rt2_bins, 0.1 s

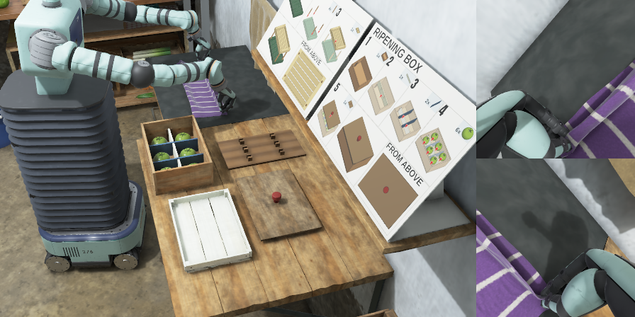R 636 -66 22, -25 -6 -97, 94 23 -26, 0, tips 12 31 103, 18 36 103, 4 35 104. L 542 353 21, -25 -6 -97, -94 -23 26, 0, tips 12 -28 103, 17 -39 104, 4 -40 104. Base. Camera 622 -1765 1149, 3 78 -63, 100 -4 0

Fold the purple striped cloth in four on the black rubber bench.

0 128 128 128 128 128 128 255 128 128 128 128 128 128 128 128 128 128 128 128 128 128 128 202 128 128 128 128 127 128 128 125 127 128 128 128
